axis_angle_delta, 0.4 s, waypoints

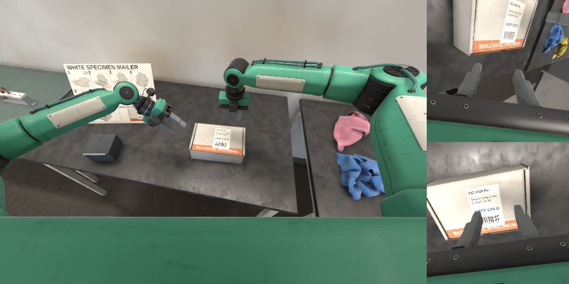R 606 -76 985, -1 -1 -100, -12 -99 1, 50. L 539 139 1005, -8 -70 -71, -8 -70 71, 50. Base. Head 0 55. Camera 128 2 1498, 57 0 -82, 0 -100 0

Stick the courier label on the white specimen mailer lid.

right position: -2.1 -7.2 2.9; rotation: -0.30 0.95 -0.09 0.2
left position: 0.0 -0.1 0.0; rotation: 0.98 0.17 -0.13 0.1
base: 0.0 0.0 0.0
head: 0.1 -0.1
